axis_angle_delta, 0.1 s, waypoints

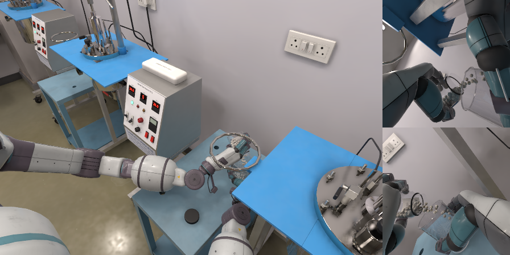R 846 -142 732, 53 82 -24, 84 -54 0, 85, tips 22 5 153, 29 110 155, 6 111 154. L 869 -92 865, 97 26 -3, -20 64 -74, 58, tips 21 -18 153, 30 -95 154, 6 -98 154. Camera 229 -436 1579, 53 52 -67, 70 -72 -1

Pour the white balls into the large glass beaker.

right position: 0.0 0.0 0.0; rotation: 0.29 0.28 -0.92 0.2; gripper: 7.1; thumb: 0.2 2.9 -0.2; index: 0.0 -1.6 0.0; middle: 0.0 -1.1 -0.1
left position: -0.2 -0.5 0.3; rotation: 0.93 -0.36 -0.05 6.1; gripper: 4.4; thumb: 0.2 -3.4 -0.7; index: -0.1 2.1 -0.4; middle: 0.0 1.2 -0.3
